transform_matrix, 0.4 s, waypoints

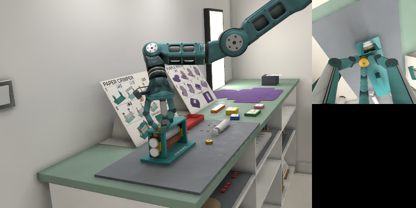R 606 36 996, 0 0 -100, 23 -97 0, 23, tips 0 -20 151, 17 10 151, -16 9 151. Base. Camera 560 1089 1277, 6 -98 -19, -100 -4 -7
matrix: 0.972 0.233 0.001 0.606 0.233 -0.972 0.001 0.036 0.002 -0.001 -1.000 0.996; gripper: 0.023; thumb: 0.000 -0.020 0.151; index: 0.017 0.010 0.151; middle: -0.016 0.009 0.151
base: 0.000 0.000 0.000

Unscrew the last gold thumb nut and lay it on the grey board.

matrix: 0.980 -0.197 0.002 0.606 -0.197 -0.980 0.001 0.036 0.002 -0.001 -1.000 0.996; gripper: 0.026; thumb: 0.000 -0.022 0.151; index: 0.018 0.010 0.151; middle: -0.017 0.010 0.151
